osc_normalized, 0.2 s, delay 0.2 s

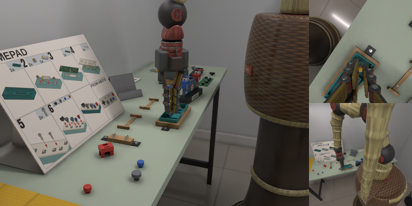R 486 116 63, 0 0 -100, 97 25 0, 8. Base. Camera 587 939 382, -6 -94 -35, -100 6 0

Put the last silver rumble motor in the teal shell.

[0.000, 0.000, 0.000, 0.000, 0.000, 0.000, 0.90, 0.000, 0.000, 0.000]
